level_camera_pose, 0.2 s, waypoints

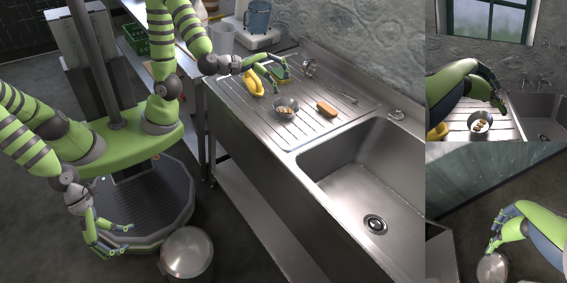R -263 802 362, 66 74 13, -16 30 -94, 44, tips 15 10 146, 23 69 144, 6 70 144. L 227 549 789, 76 59 -26, -61 52 -60, 46, tips 15 -8 146, 23 -69 144, 6 -69 144. Camera 1654, 0 73 68, 100 0 0
R434701340566574513484530406044t500500500i500500500m500500500 L557637447576559474439552440046t500500500i500500500m500500500

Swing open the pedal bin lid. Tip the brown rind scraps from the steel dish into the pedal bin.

R431719342549587503479515403044t500502500i500499500 L558648452568573494438553442039t500496500i500499500m500499500
